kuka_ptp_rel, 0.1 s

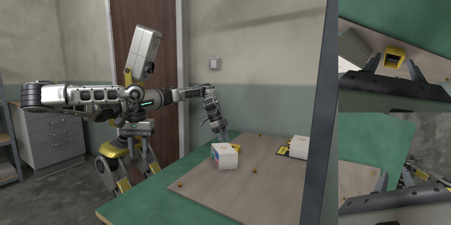R joints 136 65 -124 122 110 -88 115, 349 -270 154, 0 0 -100, -89 -45 0, 36. L joints 99 63 -105 126 65 -74 -104, 435 246 57, 42 5 -91, -14 99 -1, 72. Torso joints 295. Base. Camera 844 -687 434, -63 75 -21, 77 64 -3

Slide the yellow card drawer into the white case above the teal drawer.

L: PTP_REL {A1 -0.84, A2 -0.58, A3 -0.46, A4 -0.39, A5 -1.23, A6 0.28, A7 0.32}
